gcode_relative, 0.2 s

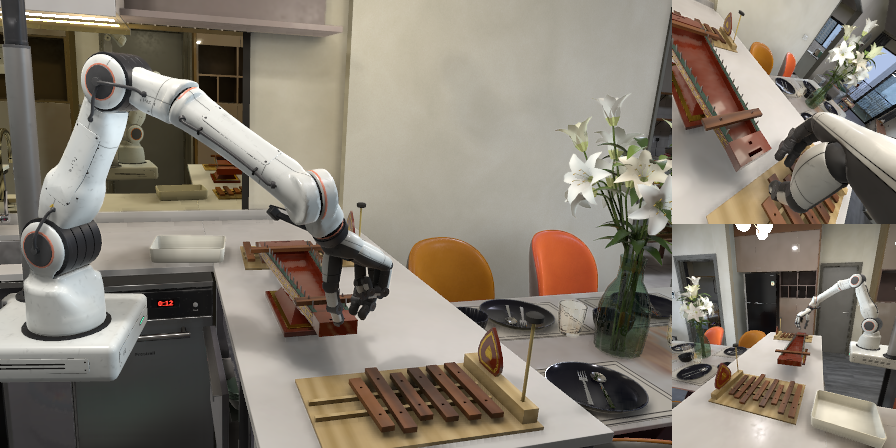R 638 -113 154, 1 3 -100, 78 62 3, 35, tips 21 38 177, 34 94 178, 9 94 178, -14 57 94, -30 55 84. Base. Camera 476 -1143 589, 12 96 -24, 99 -11 5

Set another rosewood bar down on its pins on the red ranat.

G91 G1 X6.4 Y-36.0 Z-22.1 A-0.1 B0.0 C-7.8 S34.4
